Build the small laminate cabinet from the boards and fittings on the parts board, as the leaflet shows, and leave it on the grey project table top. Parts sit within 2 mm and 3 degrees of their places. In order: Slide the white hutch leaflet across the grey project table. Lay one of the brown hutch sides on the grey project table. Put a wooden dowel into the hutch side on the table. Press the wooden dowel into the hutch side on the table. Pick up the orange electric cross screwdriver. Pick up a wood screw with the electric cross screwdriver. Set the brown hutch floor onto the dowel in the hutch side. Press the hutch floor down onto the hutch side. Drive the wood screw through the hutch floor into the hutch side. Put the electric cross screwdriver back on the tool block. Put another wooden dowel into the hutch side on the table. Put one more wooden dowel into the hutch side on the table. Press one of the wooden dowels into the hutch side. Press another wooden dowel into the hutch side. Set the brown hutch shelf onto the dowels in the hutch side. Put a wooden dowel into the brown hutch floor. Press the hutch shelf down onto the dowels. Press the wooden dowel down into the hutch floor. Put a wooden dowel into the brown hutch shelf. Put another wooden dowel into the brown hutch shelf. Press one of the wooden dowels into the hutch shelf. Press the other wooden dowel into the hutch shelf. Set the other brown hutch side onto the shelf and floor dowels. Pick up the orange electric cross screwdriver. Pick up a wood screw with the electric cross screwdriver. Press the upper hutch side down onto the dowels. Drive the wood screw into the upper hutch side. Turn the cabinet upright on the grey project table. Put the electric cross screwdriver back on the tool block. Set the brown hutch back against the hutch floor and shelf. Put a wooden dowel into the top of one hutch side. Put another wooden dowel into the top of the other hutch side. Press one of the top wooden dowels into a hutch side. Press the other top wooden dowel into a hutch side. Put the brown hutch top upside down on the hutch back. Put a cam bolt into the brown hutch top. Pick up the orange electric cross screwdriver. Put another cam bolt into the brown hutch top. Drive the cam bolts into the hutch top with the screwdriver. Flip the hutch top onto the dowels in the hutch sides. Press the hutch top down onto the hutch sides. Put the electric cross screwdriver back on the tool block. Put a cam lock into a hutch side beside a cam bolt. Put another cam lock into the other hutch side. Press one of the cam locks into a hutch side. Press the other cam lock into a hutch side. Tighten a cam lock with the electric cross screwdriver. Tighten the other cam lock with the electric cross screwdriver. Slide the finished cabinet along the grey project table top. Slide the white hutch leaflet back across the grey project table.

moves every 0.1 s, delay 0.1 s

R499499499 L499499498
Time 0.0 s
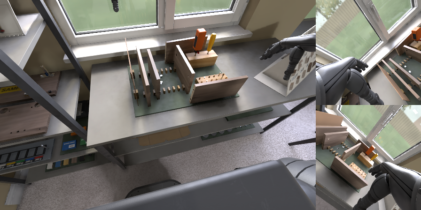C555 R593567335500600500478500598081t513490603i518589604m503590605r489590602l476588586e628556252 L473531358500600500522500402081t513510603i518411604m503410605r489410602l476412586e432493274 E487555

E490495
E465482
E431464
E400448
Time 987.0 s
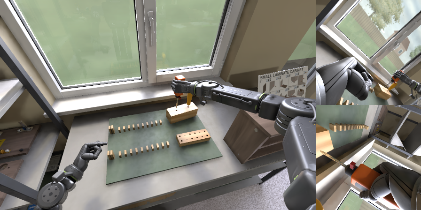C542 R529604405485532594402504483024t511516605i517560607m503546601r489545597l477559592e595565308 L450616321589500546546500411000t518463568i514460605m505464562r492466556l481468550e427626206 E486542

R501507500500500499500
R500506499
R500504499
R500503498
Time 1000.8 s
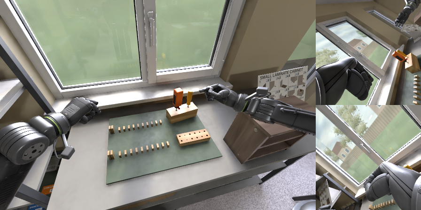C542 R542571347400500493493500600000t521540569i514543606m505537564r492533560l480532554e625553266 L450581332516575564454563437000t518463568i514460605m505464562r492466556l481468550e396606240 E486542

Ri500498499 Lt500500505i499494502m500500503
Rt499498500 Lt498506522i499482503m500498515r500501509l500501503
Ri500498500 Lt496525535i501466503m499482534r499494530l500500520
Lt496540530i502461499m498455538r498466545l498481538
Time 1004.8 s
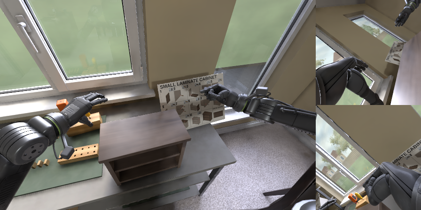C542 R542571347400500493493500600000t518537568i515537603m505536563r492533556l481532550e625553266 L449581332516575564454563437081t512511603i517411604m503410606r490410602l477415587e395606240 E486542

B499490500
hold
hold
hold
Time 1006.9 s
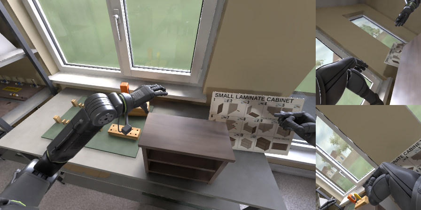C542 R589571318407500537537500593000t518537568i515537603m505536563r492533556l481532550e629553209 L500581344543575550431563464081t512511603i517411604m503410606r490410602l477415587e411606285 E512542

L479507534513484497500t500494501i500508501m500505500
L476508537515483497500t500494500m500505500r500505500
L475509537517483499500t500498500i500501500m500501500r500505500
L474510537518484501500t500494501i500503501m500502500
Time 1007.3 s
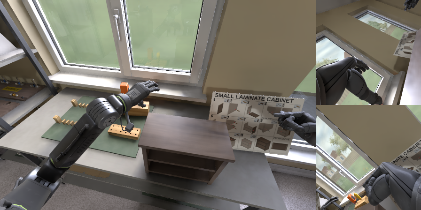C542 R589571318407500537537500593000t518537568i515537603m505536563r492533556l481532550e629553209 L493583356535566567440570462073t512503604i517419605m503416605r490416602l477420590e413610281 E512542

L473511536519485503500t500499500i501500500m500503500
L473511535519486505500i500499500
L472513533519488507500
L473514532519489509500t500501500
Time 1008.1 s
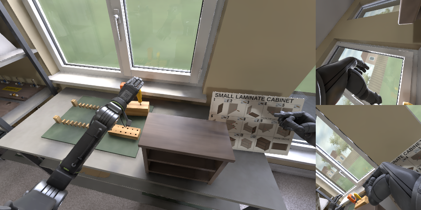C542 R589571318407500537537500593000t518537568i515537603m505536563r492533556l481532550e629553209 L476591379508534594436574479070t512502605i517419605m503419605r490419602l477420590e418617275 E512542

L477521524514499519500
L478523522511501520500
L479525521509503521500
L480526519506504522500
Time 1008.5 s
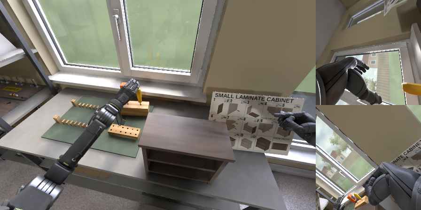C542 R589571317407500537537500593000t518537568i515537603m505536563r492533556l481532550e629553209 L468598388501519598422561489070t512502605i517419605m503419605r490419602l477420590e415614277 E512542

L480528517504505522500
L480528516502505522500
L480529515500505522500
L480530514498506522500
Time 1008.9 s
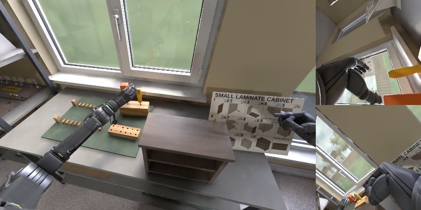C542 R589571317407500537537500593000t518537568i515537603m505536563r492533556l481532550e629553208 L462607394503514599408540497070t512502605i517419605m503419605r490419602l477420590e408606282 E512542

L480531512495506522500
L480531510494506522500
L480528508493505520500
L482524507493504517500
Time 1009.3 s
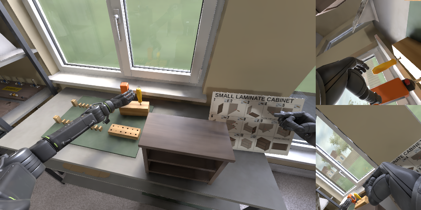C542 R589571317407500537537500593000t518537568i515537603m505536563r492533556l481532550e629553208 L456618398505519598401515502070t512502605i517419605m503419605r490419602l477420590e403596288 E512542

L486517505494503512500
L490512503496502509500
L494507501
L497504500498501503500
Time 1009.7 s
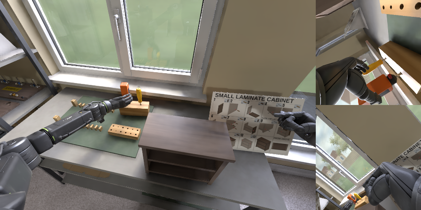C542 R589571317407500537537500593000t518537568i515537603m505536563r492533556l481532550e629553208 L452624400505526597400501505070t512502605i517419605m503419605r490419602l477420590e402588293 E512542

hold
hold
hold
hold
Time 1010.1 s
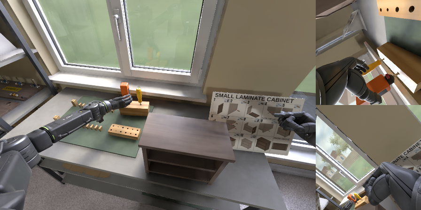C542 R590571317407500537537500593000t518537568i515537603m505536563r492533556l481532550e629553208 L451625400505527596400500505070t512502605i517419605m503419605r490419602l477420590e402587294 E512542

hold
hold
L501499498
hold
hold
L500499499
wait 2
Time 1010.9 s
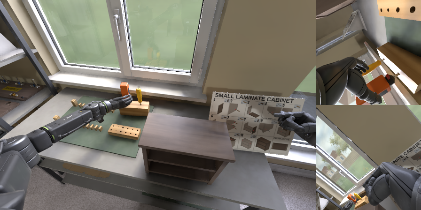C542 R589571317407500537537500593000t518537568i515537603m505536563r492533556l481532550e629553208 L452625400505527596400500505070t512502605i517419605m503419605r490419602l477420590e402587294 E512542

L500499511
L500499523
L500500533499500500500
L501500535
L501499531
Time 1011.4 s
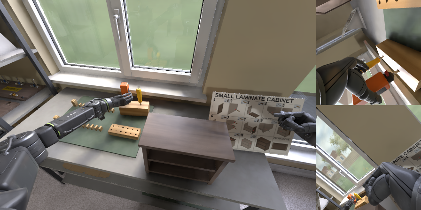C542 R590571317407500537537500593000t518537568i515537603m505536563r492533556l481532550e630553209 L452625406505527596400500506070t512502605i517419605m503419605r490419602l477420590e407587299 E512542

L501499525
L501498521
L501499517
L500500511
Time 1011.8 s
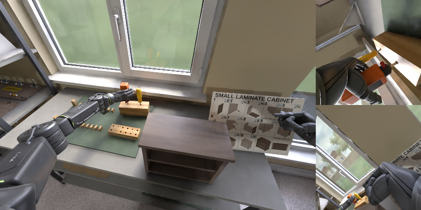C542 R589571317407500537537500593000t518537568i515537603m505536563r492533556l481532550e629553208 L452625416506528596400500506070t512502605i517419605m503419605r490419602l477420590e419586306 E512542

L500500505
hold
Ll499498499
hold
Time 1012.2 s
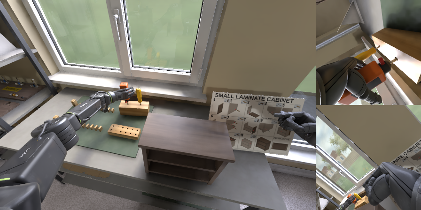C542 R589571317407500537537500593000t518537568i515537603m505536563r492533556l481532550e629553208 L452625419505528596400500506070t512502605i517419605m503419605r490419602l477420590e424585310 E512542

hold
Lt500495500i500505500m500505500r500505500l499500500
hold
Li500505500m500505500r500505500
Lt500496500i500505500m500505500r500505500l500499500
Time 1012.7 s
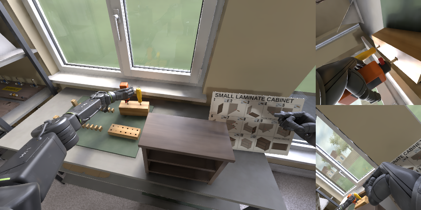C542 R589571317407500537537500593000t518537568i515537603m505536563r492533556l481532550e629553208 L452625419505528596400500506061t513498605i517424605m503423605r490423602l477421590e424585310 E512542

Lt500496500i500505500m500505500r500505500
Lt500496500i500505500m500505500r500505500
Lt500496500i500505500m500505500r500505500
Lt500496500i500505500m500505500r500505500l500499500
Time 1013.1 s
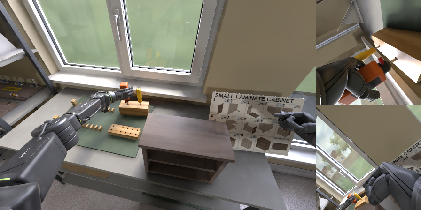C542 R589571317407500537537500593000t518537568i515537603m505536563r492533556l481532550e629553208 L452625419505528596400500505051t513493605i517430605m503429605r490430602l477420590e424585309 E512542

Lt500496500i500505500m500505500r500505500
Lt500496500i500505500m500505500r500505500
Lt500496500i500505500m500505500r500505500
Lt500496500i500505500m500505500r500505500
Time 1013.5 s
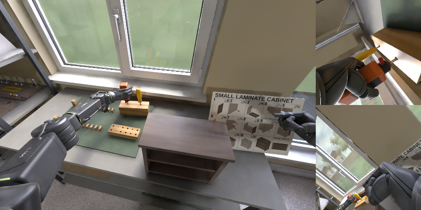C542 R589571317407500537537500593000t518537568i515537603m505536563r492533556l481532550e629553208 L452625419505528596400500506040t513489605i517436605m503436605r490436602l477420590e424585310 E512542

Lt500501500i501500500m500505500r500505500
Lm500505500r500505500
Lt500495499i500503499m500501499l500501500
Lt501486498i499508499m500502499r500502499
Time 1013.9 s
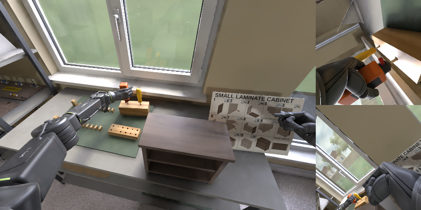C542 R589571317407500537537500593000t518537568i515537603m505536563r492533556l481532550e629553208 L452625419505528596400500506039t513490605i518436605m503440606r490441603l477420590e424585309 E512542

Lt501479496i499511498m500504498r500504499l500502501
Lt502479496i500511498m500506498
Lt502478495i500512497m500506498l499501500
Lt502479496
Ll500502501
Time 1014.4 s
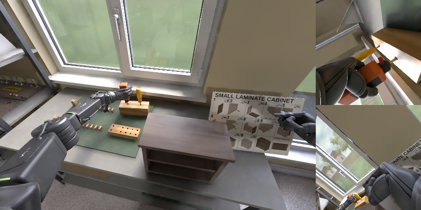C542 R589571317407500537537500593000t518537568i515537603m505536563r492533556l481532550e629553208 L452625419505528596400499505034t513486604i518438605m503441605r489442602l477424591e425585309 E512542

Lr500504499l500502501
hold
Lm500505499l500501500
hold
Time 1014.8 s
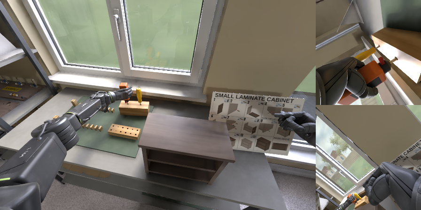C542 R589571317407500537537500593000t518537568i515537603m505536563r492533556l481532550e629553208 L452625419505528596400499505034t513486604i518439605m503441604r489443602l477425592e424585309 E512542

Lt501479495l500499500
L499494498t503465488i499519495m501508498r501504499
L499486498t506450474i499528489m501513495r501507498l500499500
L499477498t507449472i499530489l500501500
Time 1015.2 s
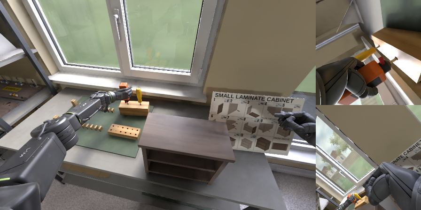C542 R589571317407500537537500593000t518537568i515537603m505536563r492533556l481532550e629553208 L452625419505528596400499505032t513485604i517439605m504443605r490444602l477424591e424585309 E512542

L500469498t506449470i499532487m500514494r500507498
L500466497t506450471m500514495l500503501
L500463497499500499500t505454471i497532486m500508498r500505499l500504501
L500460498m500506500
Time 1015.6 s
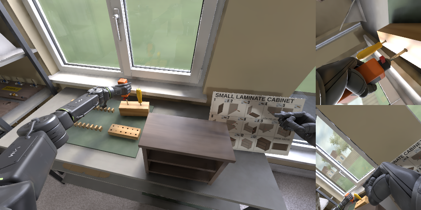C542 R589571317407500537537500593000t518537568i515537603m505536563r492533556l481532550e629553208 L452615419505527596400499505020t514479603i519442604m503451602r490448601l477426592e418581308 E512542

L500459498i498531487l500501500
L500466498
L500478498499501499500m501507497r500505499
hold
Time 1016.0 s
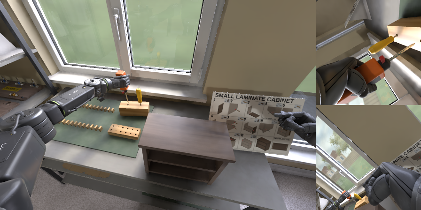C542 R589571317407500537537500593000t518537568i515537603m505536563r492533556l481532550e629553208 L452604419505528596400500505020t514479603i517442604m503450604r490449601l477428592e413574308 E512542

hold
L500499499500500500500
hold
hold
Lt499468488i500514499m500510496r501509498l500503500
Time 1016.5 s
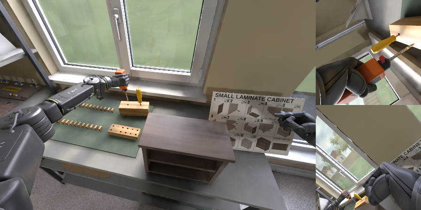C542 R589571317407500537537500593000t518537568i515537603m505536563r492533556l481532550e629553208 L452602419506529596400500506020t514479604i517442604m504450603r489449601l477428592e412573308 E512542

Lt495482499i500513499m501518488r502519489l499508501
Lm501517488r502518489l499506500
Lt496479498i500514498m501513491r501513492l499504500
Lt498476497
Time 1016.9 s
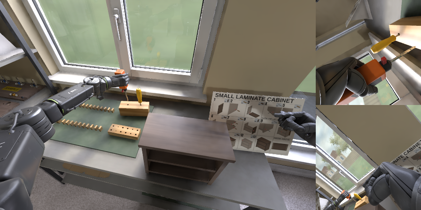C542 R589571317407500537537500593000t518537568i515537603m505536563r492533556l481532550e629553208 L452602419506528596400500506024t512485606i518442606m503454600r491455598l476435593e412573308 E512542

L500498498
Lt499475496i499515498
hold
hold
hold
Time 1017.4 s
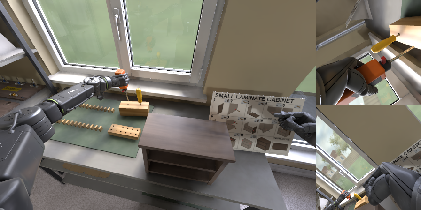C542 R589571317407500537537500593000t518537568i515537603m505536563r492533556l481532550e629553208 L452602419506528596400500506025t512484606i518439608m504454601r488455598l475436593e412573308 E512542

R493517495 L499500484497499493500
R487536492 L498502470495499486500
R481551490 L496503458493498480500
R479555489 L495503455493498478500
R479556489 L496503455493498477500
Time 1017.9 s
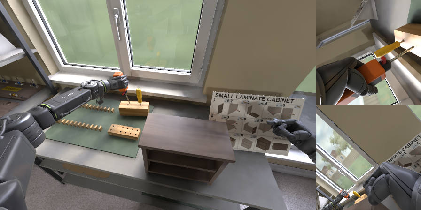C542 R586580316407500537537500593000t518537568i515537603m505536563r492533556l481532550e630555210 L452603412508532594401512504025t512484606i518439608m504454601r488455598l475436593e405575302 E512542

R480556489 L496503455493499477500
R480556489 L496503455492499477500
R480556489 L496503455492499477500
R479556488 L496504455492499477500
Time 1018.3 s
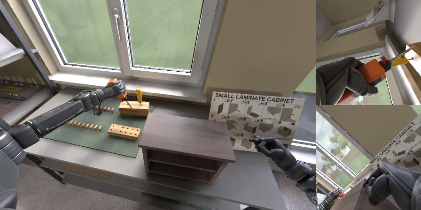C542 R580599313407499537537500593000t518537568i515537603m505536563r492533556l481532550e630561215 L451605397515537592407538500025t512484606i518439608m504454601r488455598l475436593e395581290 E512542

R480553489 L497504455493499477500
R486539492 L496504455493498477500
L496504455493498477500
Ri500501500 L496504455493498477500e493519458
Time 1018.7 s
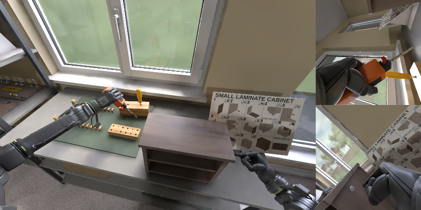C542 R573617309407499537537500593000t518537568i515537603m505536563r492533556l481532550e629571222 L450607382523540589420560494025t512484606i518439608m504454601r488455598l475436593e390588277 E512542

R499501498 L496504454493498477500e495518458
L496504455493498477500
L496505455493498477500
L496505455493498477500
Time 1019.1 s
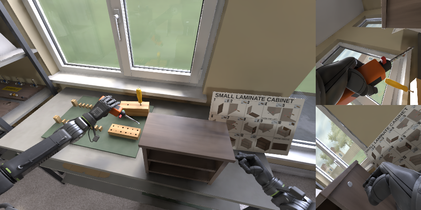C542 R573619309407500537537500593000t518536568i515537603m505536563r492533556l481532550e629572222 L450609368532541586439578486025t512484606i518439608m504454601r488455598l475436593e388594263 E512542

L496505455493498477500
L496504455493498477500
L496504456493498477500
L496504459493499479500
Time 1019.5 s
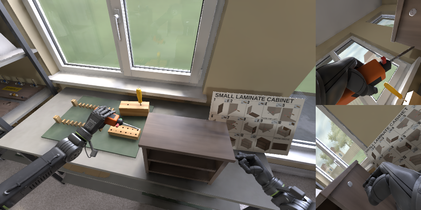C542 R573619309407500537537500593000t518536568i515537603m505536563r492533556l481532550e629572222 L449610353540538583461589478025t512484606i518439608m504454601r488455598l475436593e389599247 E512542

L497504465494499482500
L497503473495499486500
L498502481497499490500
L499501488498499493500
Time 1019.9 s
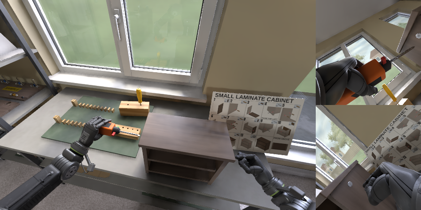C542 R573619309407500537537500593000t518536568i515537603m505536563r492533556l481532550e629572223 L448612341547535581481594470025t512484606i518439608m504454601r488455598l475436593e391601235 E512542

L500500493
L500499496
hold
hold
